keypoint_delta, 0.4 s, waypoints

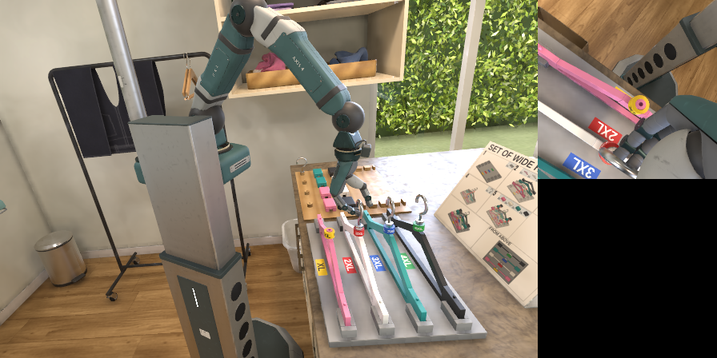R 203 398 688, 59 80 -9, -79 60 13, 23, tips 15 27 125, 22 64 126, 3 66 126. Base. Camera 603, -4 39 92, 99 10 0

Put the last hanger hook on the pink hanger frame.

R500500500508494499492506501t500496500i499507500m501506500 B500500500
